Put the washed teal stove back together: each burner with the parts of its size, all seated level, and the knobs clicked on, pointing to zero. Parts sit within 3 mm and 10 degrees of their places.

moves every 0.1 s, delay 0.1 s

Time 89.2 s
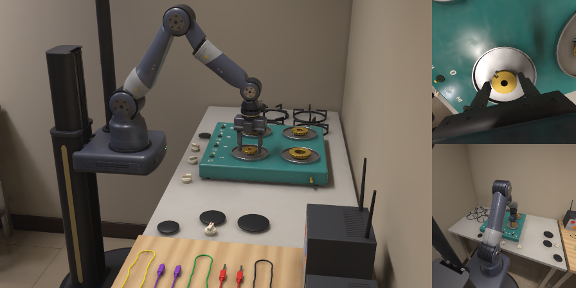C523 R529684674499600500596501471061e468568686

R485486463500509500534
R481496454500511500500
R480503451500511500500
R480507450500511500500
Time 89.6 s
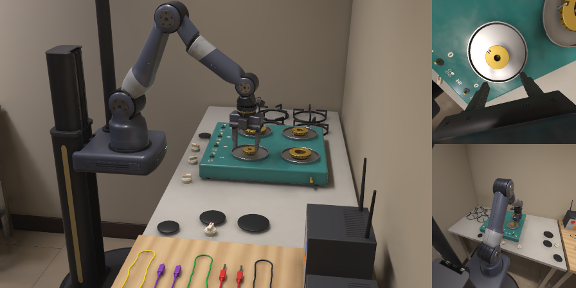C523 R524679661500600500592500461073e462565681

R480509449500512500500
R481509450500512500500
R481508451499512500500
R481507451499512500500
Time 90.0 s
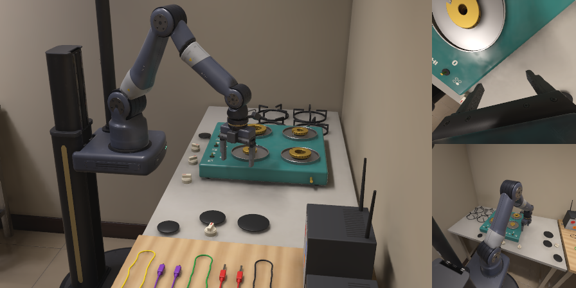C523 R515682639500600501583501445095e461567670

R480508450499512501500
R480509450499512501500
R480509450500512500500
R480508449500512500500
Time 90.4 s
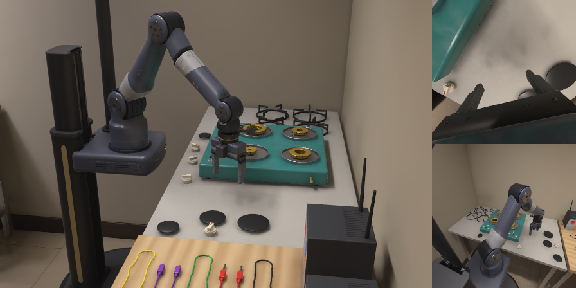C523 R507686617499600500572501431095e459571659

R480508450499512500500
R481509452499512500500
R482511455499511500500
R488515469500507500500
